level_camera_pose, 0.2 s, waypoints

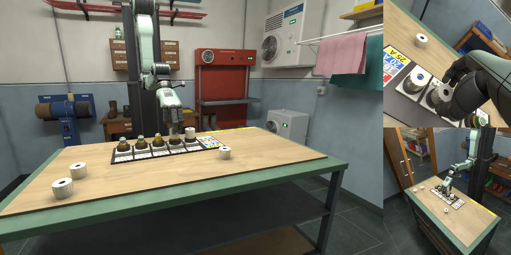R -74 202 718, -1 100 0, 34 0 -94, 47, tips 19 23 149, 31 89 150, 8 89 150, -13 49 79. Base. Camera 300, 0 27 96, 100 2 0
R481551429499600500534500406047t500500500i500500500m500500500r500500500 B500500500

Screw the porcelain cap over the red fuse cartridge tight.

R481551429500600501555500417047r499500499
